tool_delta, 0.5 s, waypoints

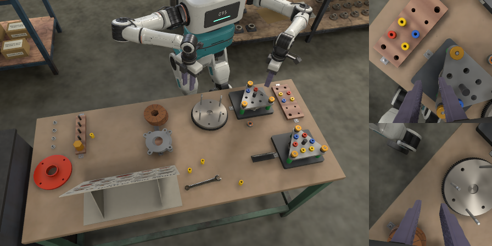R 20 994 860, 0 100 0, 70 0 -71, 37. L 430 1016 903, 0 100 0, -48 0 -88, 32. Base. Camera 1157, 0 84 54, 100 0 0

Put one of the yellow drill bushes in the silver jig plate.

R500500500500500500500 L575446525500500505500 B500500500
